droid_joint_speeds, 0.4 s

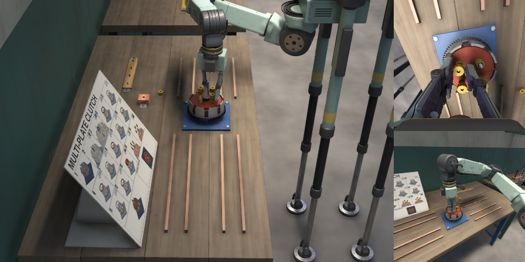R joints 20 102 -68 117 -69 103 -158, 526 261 115, 0 0 -100, 98 -17 0, 22. Torso joints 582. Base. Camera 535 1714 1052, 2 -80 -60, -100 -2 -1

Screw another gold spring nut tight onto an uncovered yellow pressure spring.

[0.06, 0.13, -0.07, 0.01, 0.07, -0.13, 0.85, 0.93, -0.001, 0.000, 0.000, 0.000]
